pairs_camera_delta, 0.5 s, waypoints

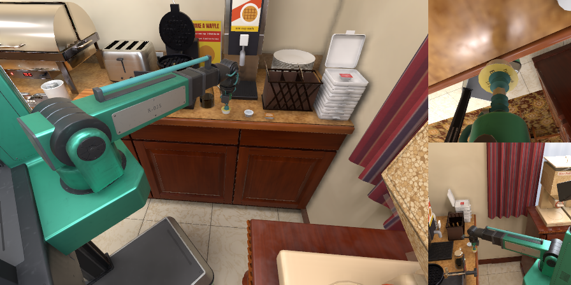R 58 -158 972, 0 73 68, 96 20 -22, 0. Camera 1474, 0 -73 -68

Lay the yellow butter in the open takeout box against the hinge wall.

position x=+104 y=-107 z=-87 rotation rx=+18.1 ry=+10.9 rz=-16.7
